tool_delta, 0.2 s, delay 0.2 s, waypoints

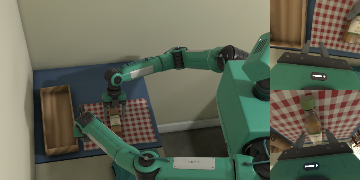R -16 1504 1084, 5 91 -42, 99 3 17, 74. L -139 1487 945, -5 96 26, 98 0 17, 34. Base. Camera 1554, 4 77 64, 100 -6 0

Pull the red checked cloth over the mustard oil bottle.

R538452447508516498492 L500500500 B500500500
